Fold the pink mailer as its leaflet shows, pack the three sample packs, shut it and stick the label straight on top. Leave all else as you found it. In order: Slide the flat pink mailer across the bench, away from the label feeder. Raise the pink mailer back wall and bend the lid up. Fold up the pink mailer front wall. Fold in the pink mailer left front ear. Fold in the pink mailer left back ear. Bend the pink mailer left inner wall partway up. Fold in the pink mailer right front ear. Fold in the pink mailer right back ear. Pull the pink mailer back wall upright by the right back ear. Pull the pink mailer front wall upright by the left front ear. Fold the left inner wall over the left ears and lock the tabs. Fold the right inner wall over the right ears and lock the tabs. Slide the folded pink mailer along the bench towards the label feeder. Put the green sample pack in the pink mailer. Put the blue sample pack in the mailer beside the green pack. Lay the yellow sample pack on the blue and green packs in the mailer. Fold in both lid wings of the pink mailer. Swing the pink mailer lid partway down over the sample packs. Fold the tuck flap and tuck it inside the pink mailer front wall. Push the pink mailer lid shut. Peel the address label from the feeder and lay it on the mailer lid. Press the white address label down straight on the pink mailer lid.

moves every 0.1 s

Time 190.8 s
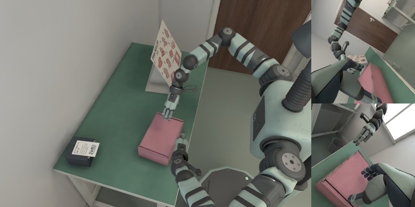C549 R520721427493600502457499410061t513503604i518575605m503576605r489576602e584651488 L529726382495591542478540411080t512510603i520412605m505412606r492466556e544662280

Rt500507500i500492500m500493500r500493500 L484501495504492500500t500490501i500507500m500506499e505510494
Rt500510500i500489500m500490500r500490500 L471503492508486500500t500487501i500510500m500510499
Rt500511500i500489500m500489500r500489500 L460504489512481500500t500488500i500508499m500511500
Rt500511500i500489500m500489500r500489500 L451504487514477501500t500489500i500508499m500511500
Rt500510500i500489500m500489500r500488500 L445505486515474501500t500488500i500509500m500511500
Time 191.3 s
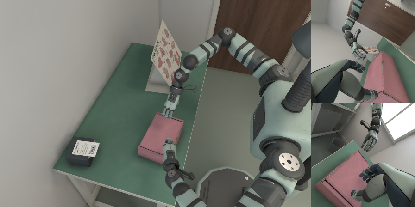C549 R520721427493600502457499410035t513515605i518561605m503563605r489563602e584651488 L511728378482583553502554416057t513494604i519425605m505424605r492466555e547668276

Rt500510500i500496500m500495500r500495500 L443505485516473501500t500493500i500510500m500511500
Rt500503500i500496500m500495500r500495500 L442506486516473501500t500494500i500511500m500511500
Rt500504500i500498500m500496500 L445506487515474501500i500505500m500505500
Rt500503499m500499500 L450505489514475501500t500497500i500504500m500504500
Rt501513496i500493498m500497499 L458504491512479501500t500499500i500501500m500501500
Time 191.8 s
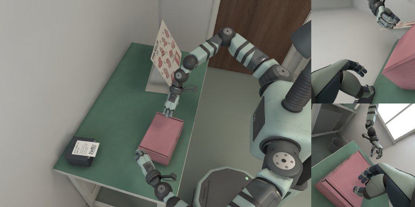C549 R520721427493600502457499410018t513523605i518554605m503554605r489555602e584651488 L481731370454568558536574443036t513485604i519437605m505437605r492466555e544680281

Rt500502500i500499500m500499500 L469502493510484501500t501489498i500506499m500506499r500500499e494521515
Rt500505499i500497499m500497499 L481501496506490500500t500498500i500501500m500501500r499500500e497515510
Rt499494502i500503501m500500501 L492500498t500492499i500504500m500504500r500500499
Rt500496501 Lt499504501i500498501m500498501r500500501
Rt500496501 L502499501500500501500
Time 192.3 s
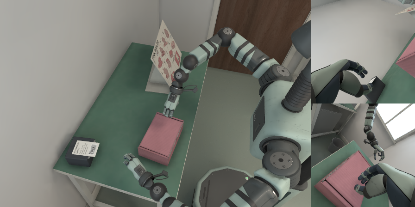C549 R520721427493600502457499410014t513526604i518553605m503553605r489555602e584651488 L471732368445562556544578456025t513479604i519441605m505441605r492466555e543685285

hold
L502500501500500500500t500502500
hold
hold
B507504498
B518510495
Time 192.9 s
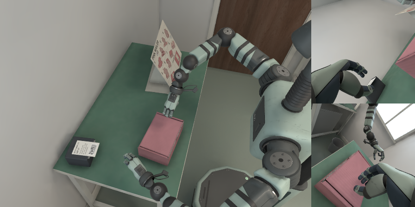C549 R520721427493600502457499410016t513525604i518554605m503554606r489555602e583651488 L471731368445562556543579456032t512483604i519439606m505439606r492466556e542685285

B531516492
L495503499 B540521490
B545524489
B546524488
B542522489
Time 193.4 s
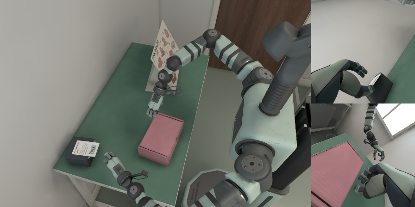C549 R498722427494600503454500411016t513525604i518554605m503554606r489555602e565651485 L447732370447562558542578455032t512483604i519439606m505439606r492466556e516685285

B534518491
B523512494
B510505497
hold
hold
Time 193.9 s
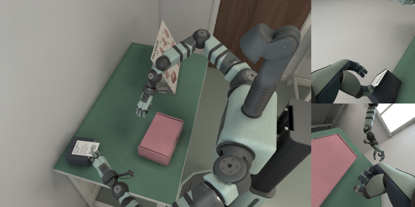C549 R488722427494600503452499412016t513525604i518554605m503554606r489555602e556651485 L435732371448562559541579454032t512483604i519439606m505439606r492466556e503685284

hold
hold
hold
hold
hold
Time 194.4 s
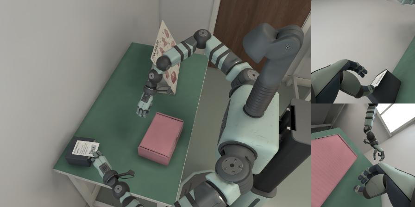C549 R488722427494600503452499412016t513525604i518554605m503554606r489555602e556651484 L435732371448562559541579454032t512483604i519439606m505439606r492466556e503685284

hold
hold
hold
R509499511498504502500 L501499499
R520498524495509504500 L502498497
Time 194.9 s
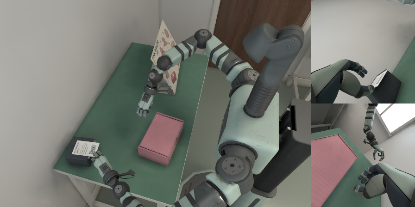C549 R489721428493600502450498413016t513525604i518554605m503554606r489555602e558652486 L436732370448562559541579454032t512483604i519439606m505439606r492466556e503685284

R531496538492513507500
R538495547491516509500 L503497500
R543495554490519510500
R545495557489521510500
R547494558488522511500
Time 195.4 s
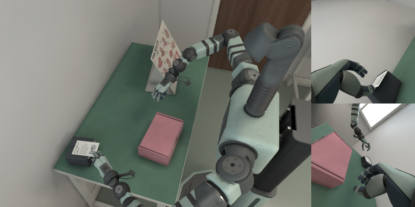C549 R508719453476597490429475434016t513525604i518554605m503554606r489555602e599661499 L436731370448562559541579454032t512483604i519439606m505439606r492466556e503685284

R547495557488522511500
R543496552489520510500
R538496547490517508500e560516473
R530497537493514506500
R522498526495510504500
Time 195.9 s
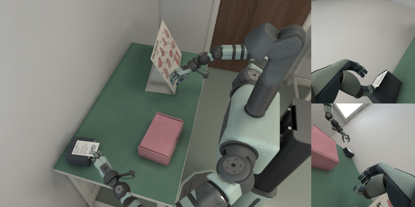C549 R528717478456588484418453467016t513525604i518554605m503554606r489555602e636673487 L436731370448562559541579454032t512483604i519439606m505439606r492466556e503685284

R512498514497506503500
hold
hold
hold
hold
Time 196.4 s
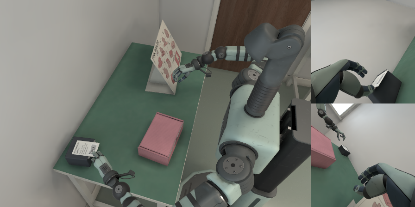C549 R531716482453587484418450473016t513525604i518554605m503554606r489555602e640674484 L436731370448562559541579454032t512483604i519439606m505439606r492466556e503685284

hold
R500499499 L501499498
hold
R500499499
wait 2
L498506503504500503500
L495514506507501506500
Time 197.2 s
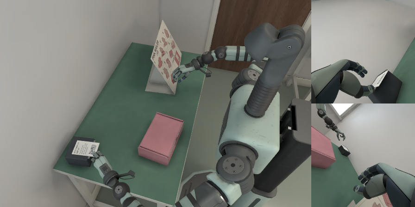C549 R530716482453587484418450473016t513525604i518554605m503554606r489555602e640674485 L436732370447560560540580455032t512483604i519439606m505439606r492466556e503686285

L493519510509502508500
L491517511509501508500
L492513511507501506500
L493506509504500503500
L493502509502500502500
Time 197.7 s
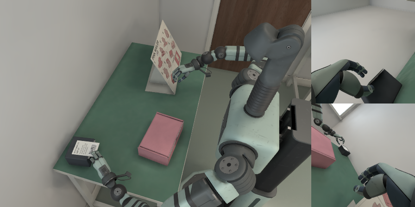C549 R530716482453587484418450473016t513525604i518554605m503554606r489555602e640674485 L431739376443546568530589465032t512483604i519439606m505439606r492466556e502701299

L493502509
L494501507501499501500
L495500505
L498500503
hold
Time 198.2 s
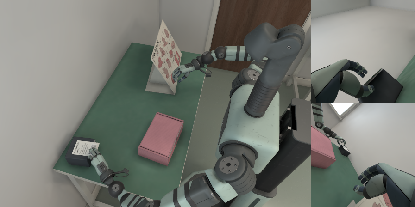C549 R530716482453587484418450473016t513525604i518554605m503554606r489555602e640674485 L428740380442544568529590467032t512483604i519439606m505439606r492466556e501704305

hold
hold
Lt500496500i500505500m500504500
Lt500495500i500506500m500506500
Lt500495500i500507500
Lt500495500i500507500m500506500
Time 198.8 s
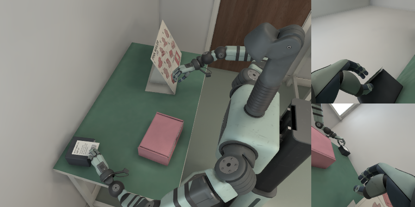C549 R530716482453587484418450473016t513525604i518554605m503554606r489555602e640674485 L428740380442544568529590467021t512478604i519445606m505444606r492466556e501704305

Lt500496500i500507500m500506500
Lt500496500i500507500m500506500
Lt500496500i500507499m500506499
Lt500496500i500507499m500506499
Lt500495500i500506500m500505500
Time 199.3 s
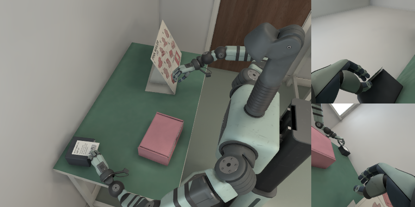C549 R530716482453587484418450473016t513525604i518554605m503554606r489555602e640674485 L428740380442544568529590467005t513472605i520455605m505453605r492466556e501704305

Lt500495500m500505500
Lt500495500m500504500
Lt500495500m500503500
Lt501494498i499504498m500503498r500500499
Lt502483493i497510496m499508495r500500498
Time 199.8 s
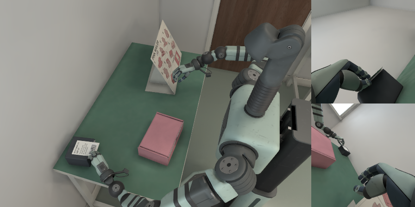C549 R530716482453587484418450473016t513525604i518554605m503554606r489555602e640674485 L428740380442544568529590467000t513469605i520458605m506456605r492466555e501704305

Lt503473486i496515493m498513492
Lt504472484i496515492m498514491r500500497
L500499499t504472485i496516492m498515491
L501499499i496515493r500500498
L501495498i496514493r500500498
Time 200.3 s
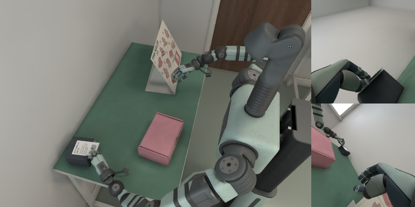C549 R530716482453587484418450473016t513525604i518554605m503554606r489555602e640674485 L428739380442544568528590467000t512466604i520460605m506457605r492466552e501704305

L501490498r500500498
L500483499r500500498
L500478499
L500473500r500500498
L499468501
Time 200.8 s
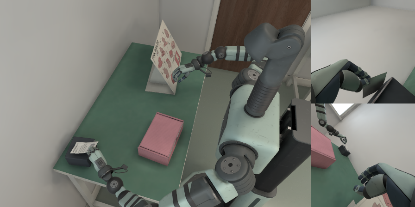C549 R530716482453587484418450473016t513525604i518554605m503554606r489555602e640674485 L427729380442544568529590467000t512466603i519460605m505458605r492466549e499697300

L500462500e497476482
L502454496498501499500t505474486r500499499e499469475
L507453495498501498500e502467473
L511457497499501499500
L521465505500503500500
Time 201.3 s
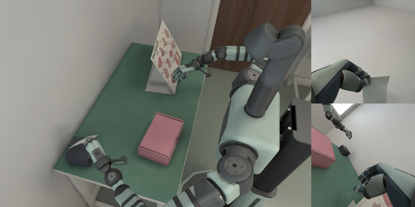C549 R530716481453587484418450473016t513525604i518554605m503554606r489555602e640674485 L431707380443546568530589464000t512466603i519459605m505458605r492465548e499682288

L534469514500506500500r500499499
L546472522500509500500
L555474527501511501500
L559477530502511501500
L559481530501512501500e498500504
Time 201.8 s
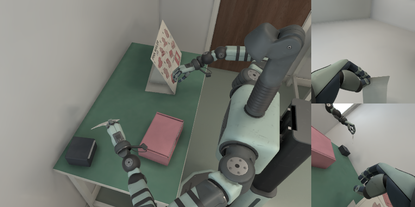C549 R530716482453587484418450473016t513525604i518554605m503554606r489555602e640674485 L457694393455545577523589461000t512466603i519459605m505458605r492464547e500675284

L553485528501511501500
L542490522501509500500
L528494515501506500500
L513497506
L504499500
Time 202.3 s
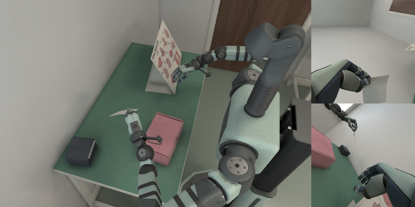C549 R530716482453587484418450473016t513525604i518554605m503554606r489555602e640674485 L473690402464544582518590460000t512466603i519459605m505458605r492464547e499675287

hold
hold
hold
hold
L500500499
hold
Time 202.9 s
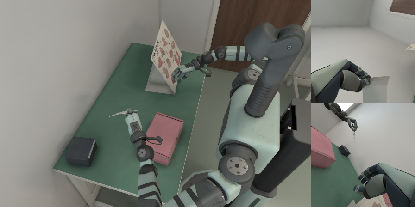C549 R530716482453587484418450473016t513525604i518554605m503554606r489555602e640674485 L473690402464544582518590460000t512466603i519459605m505458605r492464547e499675287

hold
hold
B497498499
B487493497
B473485495
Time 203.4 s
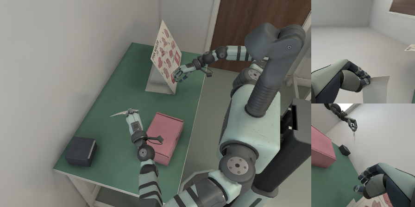C549 R533716482453587484417451473016t513525604i518554605m503554606r489555602e643674485 L475691403464544582518590460000t512466603i519459605m505458605r492464547e501675287

B460479492
B453474490
B449473489
R500500500 B452474490
B459478491
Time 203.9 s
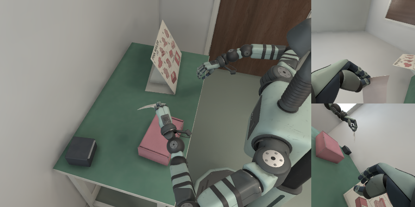C549 R567716489452586486417450476016t513525604i518554605m503554606r489555602e673674487 L507690412467544583516590459000t512466603i519459605m505458605r492464547e525675295

L496501498 B471484494
B485491497
hold
hold
hold
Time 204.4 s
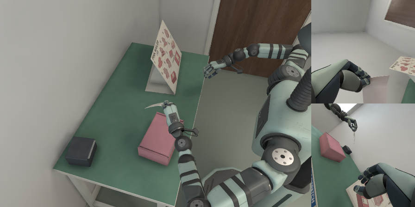C549 R573716490452587486416450477016t513525604i518554605m503554606r489555602e683674488 L511691414468544584516590459000t512466603i519459605m505458605r492464547e533675297

hold
hold
hold
hold
hold
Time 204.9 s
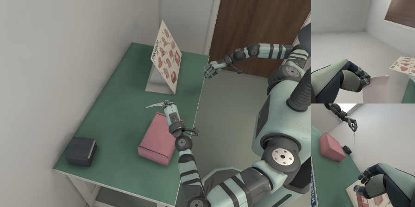C549 R574716490452587486417450477016t513525604i518554605m503554606r489555602e684674488 L512690414468544584516590459000t512466603i519459605m505458605r492464547e533675297

hold
hold
R492500491500499501500 L502510498
R480501481500498501500 L503522497
R468503472499497502500 L502533497
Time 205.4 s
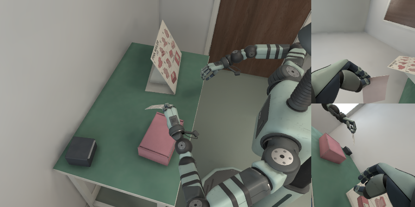C549 R568717485451586485418449475016t513525604i518554605m503554606r489555602e680674490 L513696413468544584516590459000t512466603i519459605m505458605r492464547e533678298

R461504466499497503500 L502536497
R454504460499496503500 L503533497
R450504456500496503500 L503526498
R447504453500496504500 L502514498
R447505452499496504500 L501505498t506475487m498515491
